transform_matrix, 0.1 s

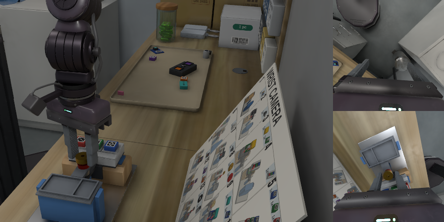R 4 -704 855, 1 0 -100, -54 84 0, 36. L 410 421 976, 0 0 -100, 0 100 0, 110. Base. Camera -131 -1259 1251, 43 77 -47, 88 -48 3
right matrix: -0.839 -0.544 0.005 0.004 -0.544 0.839 0.004 -0.704 -0.007 0.000 -1.000 0.855; gripper: 0.036
left matrix: -1.000 0.000 -0.002 0.410 0.000 1.000 0.000 0.421 0.002 0.000 -1.000 0.976; gripper: 0.110
base: 0.000 0.000 0.000

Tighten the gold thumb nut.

right matrix: -0.516 -0.857 0.002 0.005 -0.857 0.516 0.007 -0.705 -0.007 0.002 -1.000 0.856
left matrix: -1.000 0.000 -0.002 0.410 0.000 1.000 -0.002 0.421 0.002 -0.002 -1.000 0.975
